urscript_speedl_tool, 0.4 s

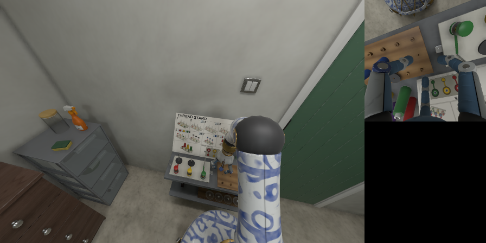R 239 691 388, -1 100 -1, -50 1 87, 58, tips 0 -37 146, 32 18 146, -32 19 147. Base. Camera 785, 0 65 76, 100 0 0

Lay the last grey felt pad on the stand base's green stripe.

speedl(in_tool([-0.208, -0.081, 0.035, -0.01, 0.00, 0.07]), a=5)
rq_move(151)
set_thumb([0.000, 0.000, 0.000])
set_index([0.000, 0.000, 0.000])
set_middle([0.000, 0.000, 0.000])
set_base([0.000, 0.000, 0.000])
